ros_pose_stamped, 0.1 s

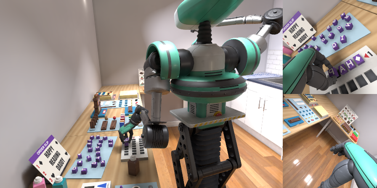R 413 -241 526, 0 0 -100, 100 0 0, 96, tips 15 -12 123, 21 106 124, 4 106 125, -13 107 122, -28 104 102. L 279 329 55, 0 0 -100, -24 -97 0, 10, tips 15 -29 124, 15 -63 126, 6 -45 63, -10 -42 56, -22 -41 51. Base. Camera -696 509 606, 93 -28 -25, -30 -95 -5
right_pose: {position: {x: 0.4131, y: -0.2409, z: 0.5260}, orientation: {x: -0.707, y: -0.707, z: 0.000, w: 0.001}}
right_gripper: {position: 0.0960}
right_thumb: {thumb_x: 0.0149, thumb_y: -0.0120, thumb_z: 0.1231}
right_index: {index_x: 0.0211, index_y: 0.1056, index_z: 0.1242}
right_middle: {middle_x: 0.0039, middle_y: 0.1063, middle_z: 0.1253}
right_ring: {ring_x: -0.0126, ring_y: 0.1067, ring_z: 0.1216}
right_little: {little_x: -0.0282, little_y: 0.1043, little_z: 0.1022}
left_pose: {position: {x: 0.2788, y: 0.3290, z: 0.0545}, orientation: {x: 0.993, y: -0.121, z: 0.001, w: 0.001}}
left_gripper: {position: 0.0103}
left_thumb: {thumb_x: 0.0152, thumb_y: -0.0287, thumb_z: 0.1243}
left_index: {index_x: 0.0154, index_y: -0.0628, index_z: 0.1256}
left_middle: {middle_x: 0.0064, middle_y: -0.0452, middle_z: 0.0628}
left_ring: {ring_x: -0.0104, ring_y: -0.0421, ring_z: 0.0560}
left_little: {little_x: -0.0219, little_y: -0.0415, little_z: 0.0513}
base: {forward: 0.0000, left: 0.0000, turn_left: 0.000}

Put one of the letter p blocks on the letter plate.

right_pose: {position: {x: 0.4132, y: -0.2411, z: 0.5260}, orientation: {x: -0.707, y: -0.707, z: 0.001, w: 0.001}}
left_pose: {position: {x: 0.2797, y: 0.3295, z: 0.0503}, orientation: {x: 0.993, y: -0.121, z: 0.001, w: 0.002}}
left_gripper: {position: 0.0000}
left_thumb: {thumb_x: 0.0161, thumb_y: -0.0395, thumb_z: 0.1215}
left_index: {index_x: 0.0176, index_y: -0.0507, index_z: 0.1217}
left_middle: {middle_x: 0.0063, middle_y: -0.0450, middle_z: 0.0627}
left_ring: {ring_x: -0.0106, ring_y: -0.0424, ring_z: 0.0557}
left_little: {little_x: -0.0213, little_y: -0.0407, little_z: 0.0521}
